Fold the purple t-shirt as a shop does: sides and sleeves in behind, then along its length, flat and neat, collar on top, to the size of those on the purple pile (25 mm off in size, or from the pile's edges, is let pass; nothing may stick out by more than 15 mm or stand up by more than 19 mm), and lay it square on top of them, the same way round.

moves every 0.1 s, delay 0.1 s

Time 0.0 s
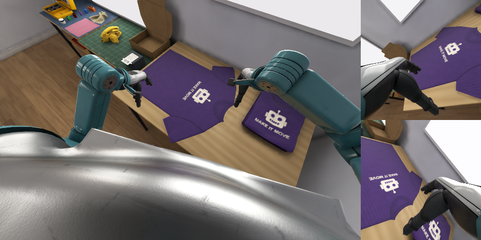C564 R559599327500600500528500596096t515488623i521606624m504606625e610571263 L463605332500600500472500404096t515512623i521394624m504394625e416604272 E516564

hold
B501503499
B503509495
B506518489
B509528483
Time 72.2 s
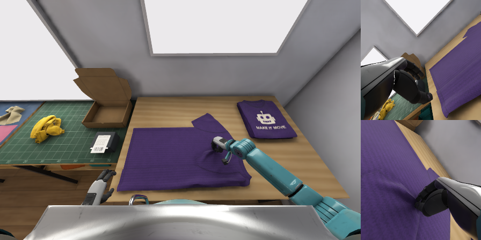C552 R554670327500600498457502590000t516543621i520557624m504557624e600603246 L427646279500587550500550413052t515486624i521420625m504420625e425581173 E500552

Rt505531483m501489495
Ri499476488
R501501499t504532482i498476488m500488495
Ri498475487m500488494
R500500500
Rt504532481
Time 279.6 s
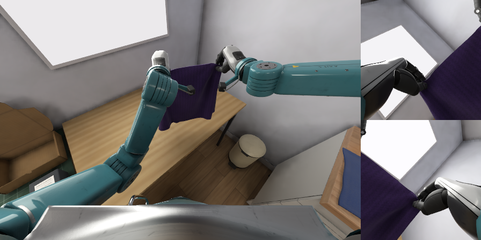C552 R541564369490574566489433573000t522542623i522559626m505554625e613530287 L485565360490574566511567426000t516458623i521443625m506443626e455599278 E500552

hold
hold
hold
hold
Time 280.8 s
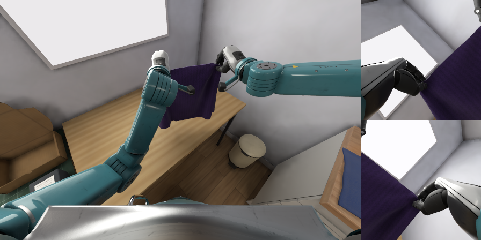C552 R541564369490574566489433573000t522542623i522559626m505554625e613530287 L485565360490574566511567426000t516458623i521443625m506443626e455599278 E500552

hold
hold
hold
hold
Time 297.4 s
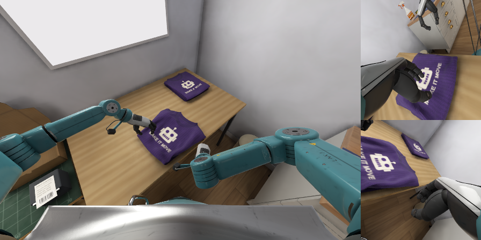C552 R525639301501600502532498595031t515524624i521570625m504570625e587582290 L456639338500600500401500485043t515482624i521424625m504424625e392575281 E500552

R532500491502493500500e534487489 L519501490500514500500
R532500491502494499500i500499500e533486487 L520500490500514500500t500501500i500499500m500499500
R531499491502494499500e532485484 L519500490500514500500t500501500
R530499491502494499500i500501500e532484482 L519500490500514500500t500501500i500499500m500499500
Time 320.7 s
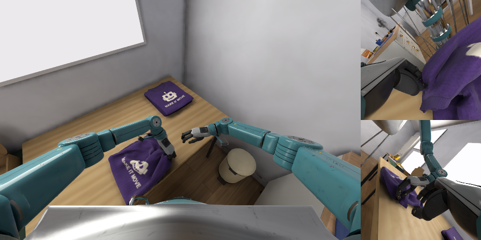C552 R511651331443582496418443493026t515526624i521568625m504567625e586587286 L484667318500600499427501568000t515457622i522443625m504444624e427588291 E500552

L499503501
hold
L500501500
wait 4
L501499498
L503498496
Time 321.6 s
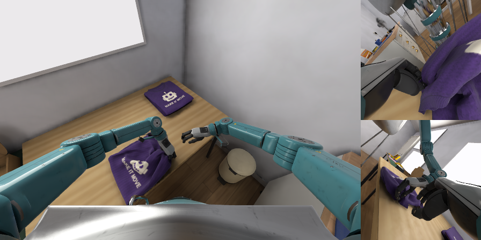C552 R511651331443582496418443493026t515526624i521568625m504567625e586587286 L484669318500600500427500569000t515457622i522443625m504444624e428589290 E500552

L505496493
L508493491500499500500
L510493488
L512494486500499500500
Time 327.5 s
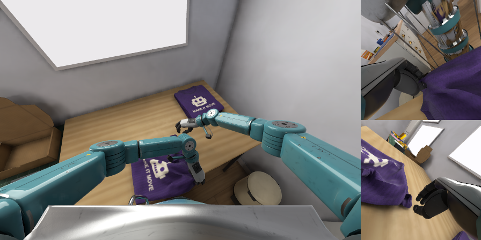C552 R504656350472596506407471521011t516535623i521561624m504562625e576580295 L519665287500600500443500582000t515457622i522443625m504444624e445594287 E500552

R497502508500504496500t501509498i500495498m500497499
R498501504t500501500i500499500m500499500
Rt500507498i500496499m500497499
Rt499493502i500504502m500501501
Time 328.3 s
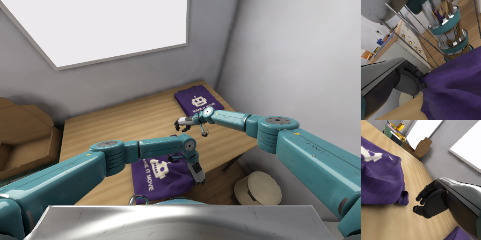C552 R502657353477597507406476526014t515533624i521562625m504562625e571578297 L519665287500600500443500582000t515457622i522443625m504444624e445594287 E500552

R494504497499501499500t500502500i500497500m500498500
R488507495499502497500t501507499i500496499
R486510494499502496500t500502500i500498500m500498500
R486512495499502496500t500505499i500496499
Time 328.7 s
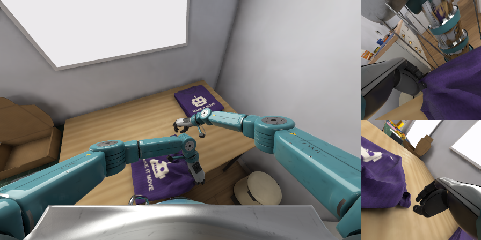C552 R499659352480598506406479528009t516536624i521559625m504560625e569578298 L519665287500600500443500582000t515457622i522443625m504444624e445594287 E500552

R488514496499501496500t501512496i500491497m500495498
R490516496499501497500t500501500i500499500m500499500
R493517496499500497500t501508498i500496499m500497499
R495513498500500497500t499494502i500503502m500500501
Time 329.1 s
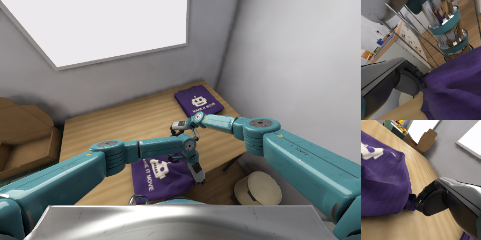C552 R495665350484599504406484530000t516541623i521555624m504557624e561580297 L519665287500600500443500582000t515457622i522443625m504444624e445594287 E500552

R497509499t500502500i500498500m500499500
R499505500t499494502i500502501m500501501
R500502500
hold
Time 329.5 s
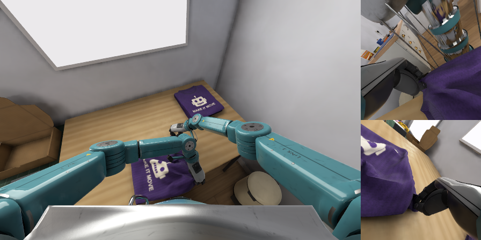C552 R494668350487599504405486529002t515539624i521555625m504557625e556583295 L519665287500600500443500582000t515457622i522443625m504444624e445594287 E500552

hold
Ri500501500
hold
R500501500
R500502500
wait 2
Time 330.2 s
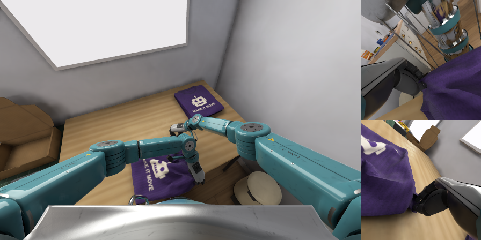C552 R494669350487599505405486529005t515537625i521557625m504557625e555583295 L519665287500600500443500582000t515457622i522443625m504444624e445594287 E500552

hold
R500501500
R500502500
hold
Rt501500500
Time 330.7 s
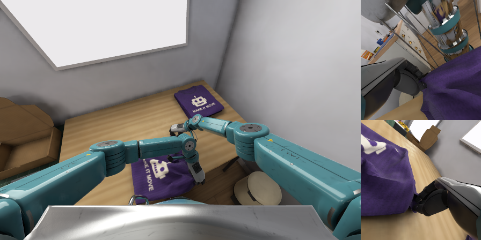C552 R494669350487599505406486530005t515537625i521557625m504557625e555583295 L519665287500600500443500582000t515457622i522443625m504444624e445594287 E500552

hold
hold
R500502500
hold
hold
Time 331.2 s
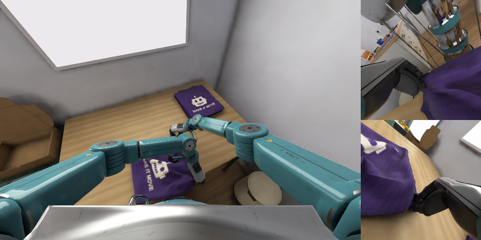C552 R494670350487599505406486530005t515537624i521557625m504557625e554584295 L519665287500600500443500582000t515457622i522443625m504444624e445594287 E500552

R500502499t500499499
hold
hold
R500503500
Rt501502500i500497499m500498499
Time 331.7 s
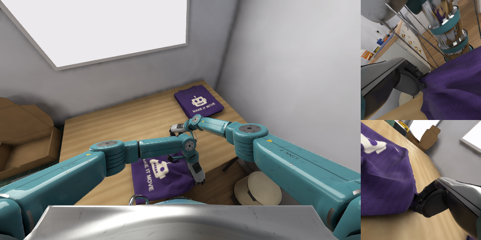C552 R494670350487599505406486530005t515537623i521557625m504557625e554584294 L519665287500600500443500582000t515457622i522443625m504444624e445594287 E500552

Rt501509498i499493498m500496499
R500503499t502516495i499489496m500494498
Rt502515494i499490496m501495498
Rt501508497i500494498
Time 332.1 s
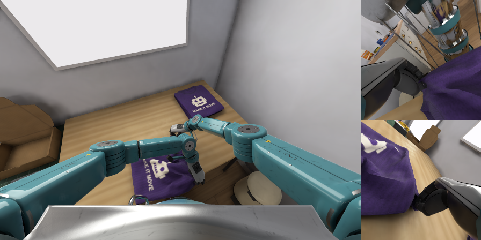C552 R493670350487599504405486529000t515545621i520552624m504553624e553584294 L519665287500600500443500582000t515457622i522443625m504444624e445594287 E500552

Rt501502500i500496499m500499500
Rt501498501i500499500m500501501
R501502500t501498501
R501504500t501497501m500501501
Rt501497501i500500501
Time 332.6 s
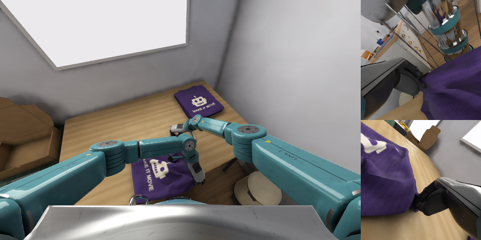C552 R493670350486599504406486529000t515543622i521552624m505552624e553584294 L519665287500600500443500582000t515457622i522443625m504444624e445594287 E500552

Rt501496502m500501501
Ri500501500
hold
Ri500501500
L500500500t505469483i498524488m501511495
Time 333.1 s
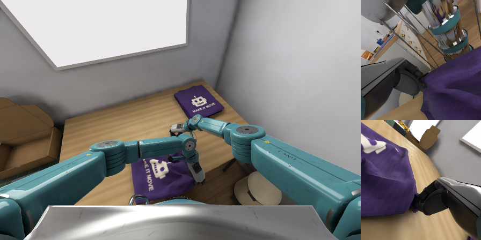C552 R493670350486599504406485530000t515542623i521553624m505553625e552584294 L519665287500600500443500582000t515457622i522443625m504444624e445594287 E500552

L501500498t504475488i498519491m501509496
Rt500496501 L501500496t503482493i499515494m500506498
L502500495500499500500t503486495i499512496m500505498
L502500495t502488496i498511496m500505498
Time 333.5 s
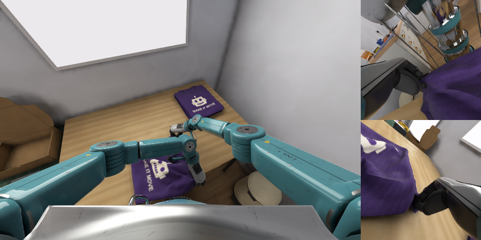C552 R493670350486599504406485530000t515542623i521552625m505553625e552584294 L519665286500600500443500582000t515457623i522443625m504444625e445594287 E500552

L502500495t502490496i498510496m500504498
L502500495500499500500t502491497i499509497
L502499495t502492497i500508497
L502499495t502493498m500503499
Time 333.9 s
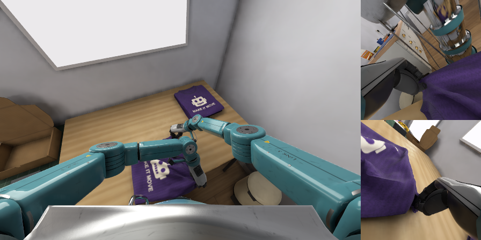C552 R493670350486599504406485530000t515542623i521552625m505553625e552584294 L520665283500600500441500581000t514458623i521442626m504444625e445595286 E500552

L502500495i500507498
L502500494500499500500t502493498
L502500494t502494498
L501500496500499500500
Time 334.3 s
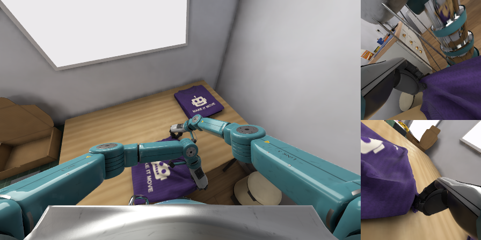C552 R493670350486599504406485530000t515542623i521552625m505553625e552584294 L521664281500600500441500581000t514458624i522443626m504444625e444595286 E500552

L501500498
hold
hold
hold
Li499506498
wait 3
L501500498
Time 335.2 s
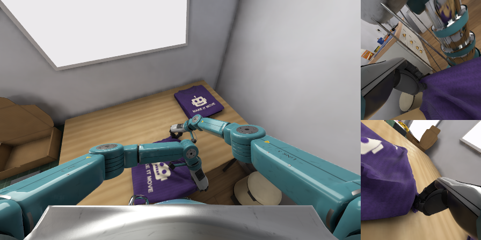C552 R493670350486599504406485530000t515542623i521552625m505553625e552584294 L521664280500600500440500580001t514459624i521443626m504444625e444595286 E500552

L501499496
L502499495499499500500
L501499496
L502499495500499500500
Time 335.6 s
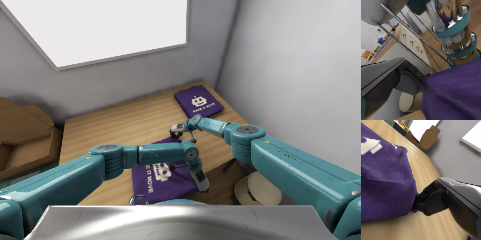C552 R493670350486599504406485530000t515542623i521552625m505553625e552584294 L522664278500600500440500580001t514459624i521443626m504444625e444596285 E500552

L502499495
L502499495500499500500
L501499495
L501499495
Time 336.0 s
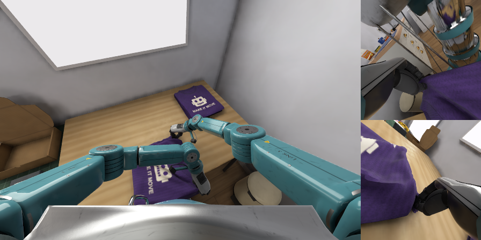C552 R493670350486599504406485530000t515542623i521552625m505553625e552584294 L523663276500600500439500579001t514459624i521443626m504444625e444596285 E500552

L502499495500499500500
L502499496
L502499496
L502499496
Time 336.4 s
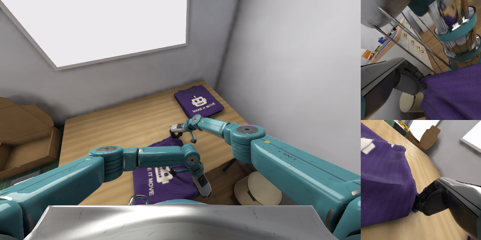C552 R493670350486599504406485530000t515542623i521552625m505553625e552584294 L523663274500600500438500578001t514459624i521443626m504444625e443597284 E500552

L502499495500499500500
hold
hold
hold
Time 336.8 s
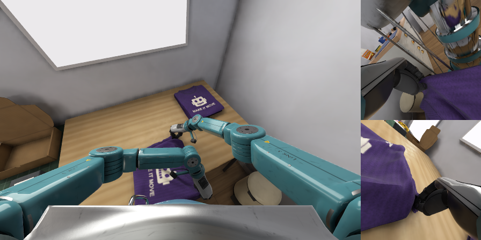C552 R493670350486599504406485530000t515542623i521552625m505553625e552584294 L524663272500600500437500578001t514459624i521443626m504444625e443597284 E500552

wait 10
L500499500
L500497500
L499495500500499500500
L499492501
L498488500499498500500
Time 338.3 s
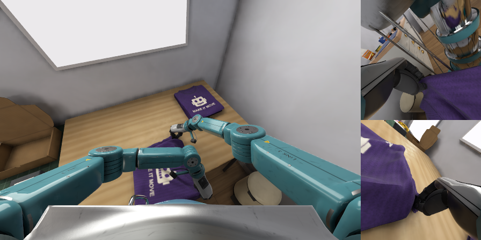C552 R493670350486599504406485530000t515542623i521552625m505553625e552584294 L524662272500600500437500578001t514459624i521443626m504444625e443597284 E500552

L498486500499497500500
L497485500500497500500
L497485500500498500500
L498485500500498500500
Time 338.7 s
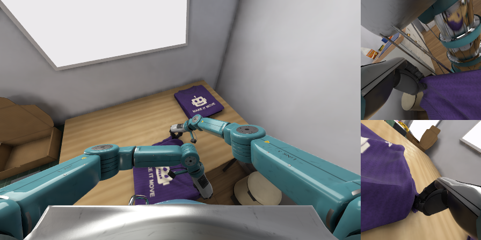C552 R493670350486599504406485530000t515542623i521552625m505553625e552584294 L523656272500600500434500575001t514459624i521443626m504444625e440596285 E500552

L498485500499497500500
L498485500499497500500
L497485500500498500500
L497485500500498500500
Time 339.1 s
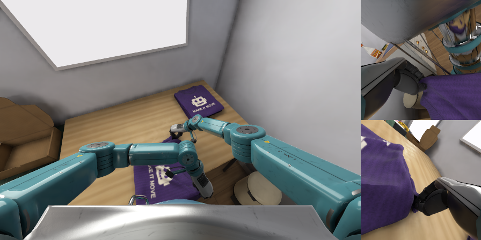C552 R493670350486599504406485530000t515542623i521552625m505553625e552584294 L522650272500600500432500573001t514459624i521443626m504444625e437594287 E500552

L497486500500497500500
L498486501e496493506
L498485501500498501500
L498487500499498501500
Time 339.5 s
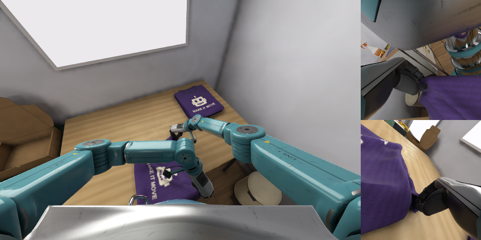C552 R493670350486599504406486530000t515542623i521552625m505553625e552584294 L521643272500600500429500571001t514459624i521443626m504444625e435592289 E500552

L498490500499498500500
L499494500
L500496500500499500500
L500498500
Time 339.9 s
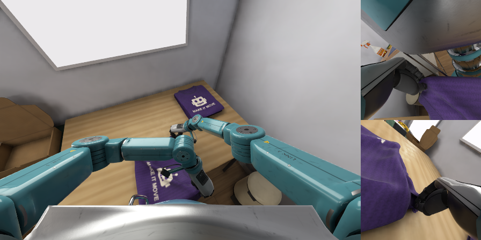C552 R493670350486599504406485530000t515542623i521552625m505553625e551584294 L520639272500600500427500569001t514459624i521443626m504444625e434591290 E500552

hold
hold
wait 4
L500500501
R502504500500501500500
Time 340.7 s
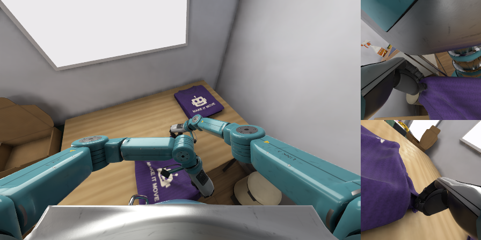C552 R493670350486599504406485530000t515542623i521552625m505553625e551584294 L520639271500600500427500568001t514459624i521443626m504444625e433591290 E500552

R502504502500503500500 L500500502
R503504503500504500500 L499501502
R504504504500506501500 L499501502
R505504506501507501500 L498502503
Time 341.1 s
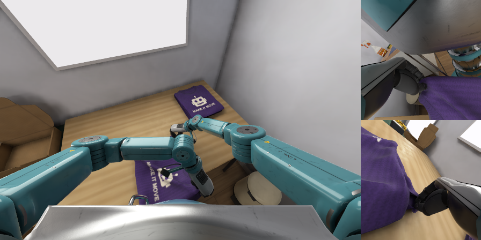C552 R493670351486599505407485533000t515542623i521552625m505553625e552585294 L519639272500600500427500568001t514459624i521443626m504444625e433591290 E500552

R505504507501508501500 L498502503
R505504507501509501500 L498502503
R505504507501509502500 L499502504
R506504507501509502500 L499502504
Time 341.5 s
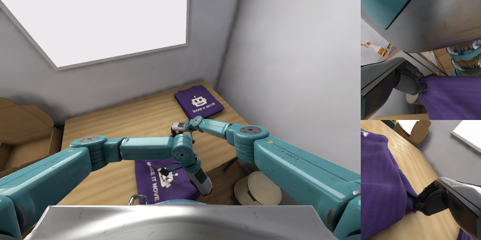C552 R494670354484598508412482544000t515542623i521553625m505553625e555585294 L519640273500600500427500568001t514459624i521443626m504444625e433591290 E500552

R505504507501509502500 L498502504
R505504507502509501500 L498502504
R505504508502509501500 L498502504
R506504508502509501500 L499502504
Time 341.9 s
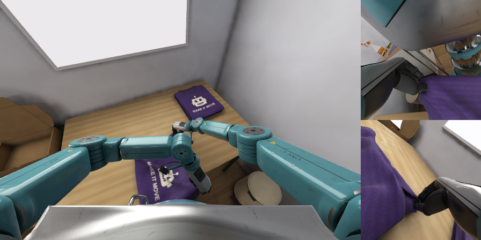C552 R496670357482598511419479554000t515542623i521553625m505553625e557586294 L518640274500600500427500568001t514459624i521443626m504444625e432591290 E500552

R505504508501510501500 L499502504
R505504508501510501500 L498502503
R506504508502509501500 L498502503
R505504507502509501500 L498502504
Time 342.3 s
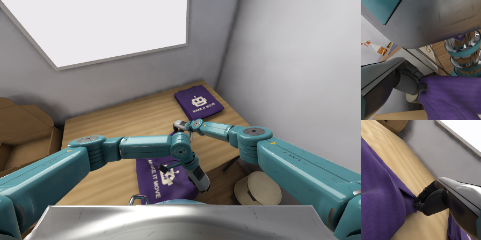C552 R497670360482597515427476564000t516542623i521553625m505553625e558586293 L517641276500600500427500568001t514459624i521443626m504444625e431591290 E500552

R505503507502509501500 L499502504
R505503507502508501500 L499502503
R504504506501506501500 L499502502
R503503504501505500500 L499501502
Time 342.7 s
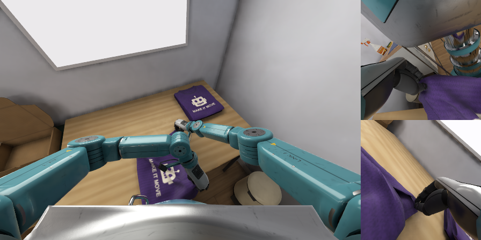C552 R498670363482596519435473571000t516542623i521553625m505553625e558587293 L517642277500600500427500568001t514459624i521443626m504444625e431591290 E500552

R503503503501504500500
hold
L500501501
hold
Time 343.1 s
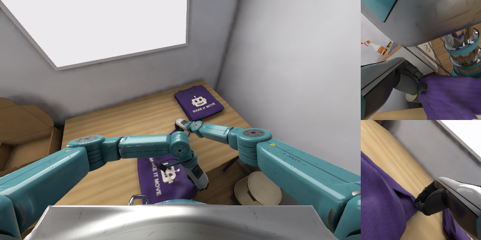C552 R498670364482596521438472574000t516542623i521553625m505553625e558587293 L517642277500600500427500568001t514459624i521443626m504444625e431591290 E500552

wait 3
L500499500
L499498499
L499497499500499500500
L499495499
